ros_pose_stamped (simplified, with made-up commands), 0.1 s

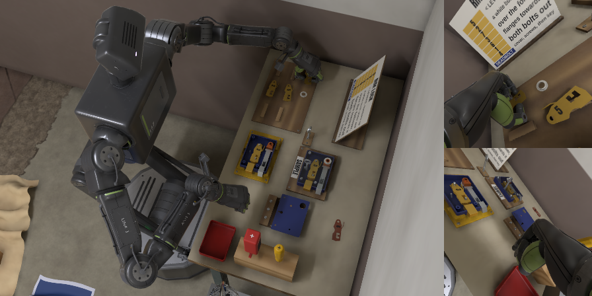R 375 -105 91, 0 -1 -100, 91 41 -1, 0, tips 21 44 80, 18 47 124, 6 44 74, -10 40 66, -22 39 60. L 458 472 8, 2 1 -100, -100 1 -2, 13, tips 17 -27 106, 18 -65 107, 7 -44 73, -10 -40 65, -22 -39 59. Base. Camera 669 -725 1755, -22 42 -88, 94 33 -7
right_pose: {position: {x: 0.3751, y: -0.1047, z: 0.0907}, orientation: {x: -0.544, y: -0.839, z: 0.004, w: 0.000}}
right_gripper: {position: 0.0000}
right_thumb: {thumb_x: 0.0212, thumb_y: 0.0443, thumb_z: 0.0805}
right_index: {index_x: 0.0178, index_y: 0.0466, index_z: 0.1241}
right_middle: {middle_x: 0.0060, middle_y: 0.0438, middle_z: 0.0744}
right_ring: {ring_x: -0.0099, ring_y: 0.0401, ring_z: 0.0665}
right_little: {little_x: -0.0221, little_y: 0.0386, little_z: 0.0596}
left_pose: {position: {x: 0.4582, y: 0.4725, z: 0.0079}, orientation: {x: -0.703, y: 0.712, z: -0.005, w: 0.009}}
left_gripper: {position: 0.0126}
left_thumb: {thumb_x: 0.0172, thumb_y: -0.0268, thumb_z: 0.1061}
left_index: {index_x: 0.0176, index_y: -0.0650, index_z: 0.1069}
left_middle: {middle_x: 0.0066, middle_y: -0.0438, middle_z: 0.0732}
left_ring: {ring_x: -0.0096, ring_y: -0.0402, ring_z: 0.0655}
left_little: {little_x: -0.0216, little_y: -0.0394, little_z: 0.0592}
base: {forward: 0.0000, left: 0.0000, turn_left: 0.000}

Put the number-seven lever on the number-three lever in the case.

right_pose: {position: {x: 0.3750, y: -0.1046, z: 0.0908}, orientation: {x: -0.544, y: -0.839, z: 0.004, w: 0.000}}
right_thumb: {thumb_x: 0.0211, thumb_y: 0.0445, thumb_z: 0.0805}
right_index: {index_x: 0.0176, index_y: 0.0476, index_z: 0.1250}
right_middle: {middle_x: 0.0060, middle_y: 0.0438, middle_z: 0.0743}
right_ring: {ring_x: -0.0100, ring_y: 0.0402, ring_z: 0.0666}
right_little: {little_x: -0.0218, little_y: 0.0388, little_z: 0.0596}
left_pose: {position: {x: 0.4560, y: 0.4681, z: 0.0203}, orientation: {x: -0.703, y: 0.712, z: -0.005, w: 0.009}}
left_gripper: {position: 0.0087}
left_thumb: {thumb_x: 0.0172, thumb_y: -0.0298, thumb_z: 0.1051}
left_index: {index_x: 0.0176, index_y: -0.0610, index_z: 0.1059}
left_middle: {middle_x: 0.0066, middle_y: -0.0438, middle_z: 0.0702}
left_ring: {ring_x: -0.0104, ring_y: -0.0402, ring_z: 0.0630}
left_little: {little_x: -0.0205, little_y: -0.0393, little_z: 0.0565}
base: {forward: 0.0002, left: -0.0001, turn_left: 0.000}
